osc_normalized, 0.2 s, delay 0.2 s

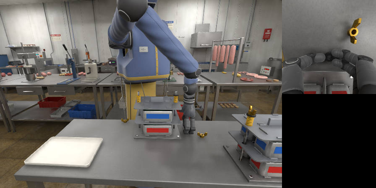R 605 73 3, 4 -2 -100, 94 -35 4, 17, tips 0 -22 158, 15 17 160, -15 20 161. Base. Camera 1241 -381 485, -92 25 -31, 27 96 -2

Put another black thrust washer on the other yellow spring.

[-0.010, 0.009, 0.062, 0.000, 0.000, 0.000, 0.97, 0.000, 0.000, 0.000, 0.000, 0.000, 0.000, 0.000, 0.000, 0.000, 0.000, 0.000, 0.000]
